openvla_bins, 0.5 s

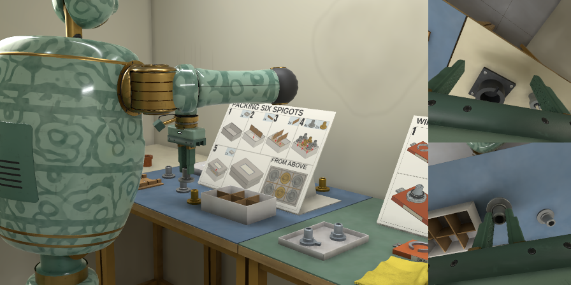R -77 74 1538, 0 98 20, -69 -15 71, 20. L -446 21 1864, 1 98 18, -86 -8 50, 110. Base. Camera 471, 0 -98 -19

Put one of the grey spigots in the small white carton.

186 142 93 128 128 128 27 128 128 128 128 128 128 255 128 128 128
